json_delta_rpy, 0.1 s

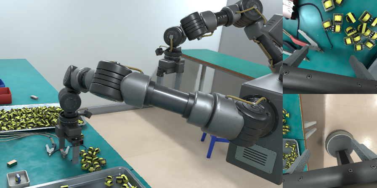R 448 90 266, 0 0 -100, 0 -100 0, 110. L 608 441 36, 0 0 -100, -98 21 0, 110. Camera -201 1034 614, 61 -73 -32, -74 -66 10

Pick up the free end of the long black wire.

{"left": {"rotation": {"roll": 0.0, "pitch": 0.0, "yaw": 0.4}, "grip": 0.64}}
